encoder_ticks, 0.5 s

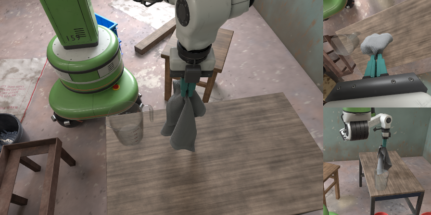R joints 78 -66 -109 94 -66 -109 25, 605 401 308, -1 0 -100, 16 99 0, 7. Torso joints 278. Camera 934 279 723, -56 9 -82, 17 99 0
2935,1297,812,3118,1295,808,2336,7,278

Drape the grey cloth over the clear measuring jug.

2923,1304,816,3164,1288,794,2305,6,278
